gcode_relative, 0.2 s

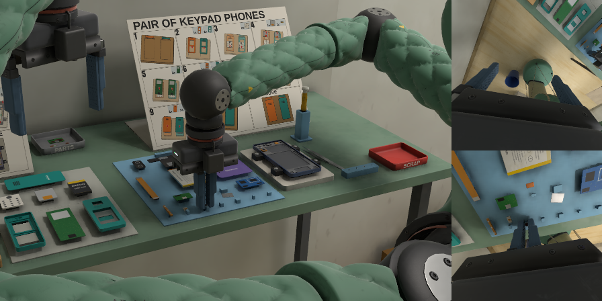R 597 -11 21, -1 -1 -100, -40 -92 1, 8. L 550 328 302, 0 0 -100, 0 -100 0, 110. Camera -111 798 604, 58 -71 -41, -77 -64 3

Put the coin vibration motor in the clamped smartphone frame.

T1 G91 G1 X-0.3 Y-0.1 Z7.7 A0.0 B0.0 C0.0 S8.0
